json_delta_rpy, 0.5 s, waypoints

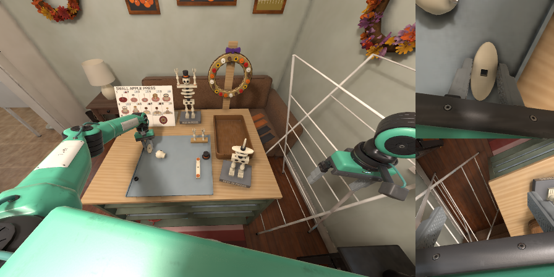R 389 -323 345, 0 0 -100, 0 100 0, 110. L 633 507 25, -30 -15 -94, -46 89 1, 33. Base. Head 11 47. Camera 133 15 746, 67 13 -73, 19 -98 0

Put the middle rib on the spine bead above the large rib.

{"right": {"position": {"x": 0.1, "y": 0.3, "z": 0.1}}, "left": {"position": {"x": -2.9, "y": -15.4, "z": 54.7}, "rotation": {"roll": -0.4, "pitch": 0.0, "yaw": 3.5}, "grip": 0.19}, "head": {"pan": -0.1, "tilt": 0.0}}
